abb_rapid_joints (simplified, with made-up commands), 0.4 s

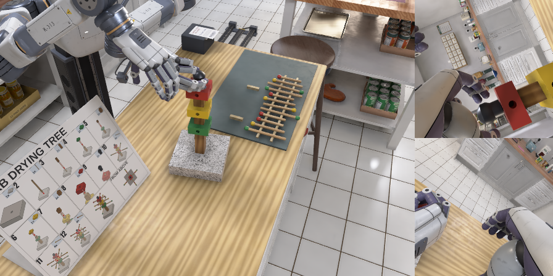R joints 101 33 -63 67 76 -89 14, 680 -207 381, -1 0 -100, 95 32 -1, 80, tips 15 -1 124, 21 95 125, 4 94 125, -12 95 122, -28 94 107. L joints 102 -11 -93 65 29 -97 14, 672 -56 322, 45 82 -34, -88 48 1, 49, tips 15 -15 124, 23 -79 125, 6 -79 125, -10 -40 64, -22 -40 57. Torso joints 695. Base. Camera 1229 -622 882, -48 52 -70, 73 68 1
T_ROB_R: MoveAbsJ [100.9,32.5,-63.0,67.2,75.8,-88.6,14.3], v10, fine, tool0;
T_ROB_R: g_MoveTo 80.3;
T_ROB_R: Set_thumb [15.1,-0.8,124.3];
T_ROB_R: Set_index [21.4,94.6,125.1];
T_ROB_R: Set_middle [4.3,94.4,125.4];
T_ROB_R: Set_ring [-12.3,94.7,121.6];
T_ROB_R: Set_little [-27.5,94.3,107.3];
T_ROB_L: MoveAbsJ [101.5,-10.7,-93.2,64.7,28.9,-97.4,14.1], v10, fine, tool0;
T_ROB_L: g_MoveTo 48.9;
T_ROB_L: Set_thumb [14.8,-14.8,124.2];
T_ROB_L: Set_index [23.4,-78.6,125.2];
T_ROB_L: Set_middle [6.2,-78.6,125.1];
T_ROB_L: Set_ring [-9.7,-40.3,64.2];
T_ROB_L: Set_little [-21.7,-39.6,56.8];
Set_torso [694.8];
Set_base [0.0,0.0,0.0];

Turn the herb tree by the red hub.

T_ROB_R: MoveAbsJ [101.0,32.5,-63.0,67.1,75.8,-88.6,14.3], v10, fine, tool0;
T_ROB_R: g_MoveTo 79.7;
T_ROB_R: Set_thumb [15.1,0.3,124.3];
T_ROB_R: Set_index [21.4,93.6,125.1];
T_ROB_R: Set_ring [-12.2,93.9,121.6];
T_ROB_R: Set_little [-28.0,94.9,107.4];
T_ROB_L: MoveAbsJ [101.8,-10.9,-93.0,64.5,29.1,-97.5,13.8], v10, fine, tool0;
T_ROB_L: g_MoveTo 48.3;
T_ROB_L: Set_thumb [14.5,-14.8,124.3];
T_ROB_L: Set_index [23.3,-78.5,125.3];
T_ROB_L: Set_middle [5.8,-79.1,125.7];
T_ROB_L: Set_ring [-9.7,-40.3,66.2];
T_ROB_L: Set_little [-21.7,-39.6,58.8];
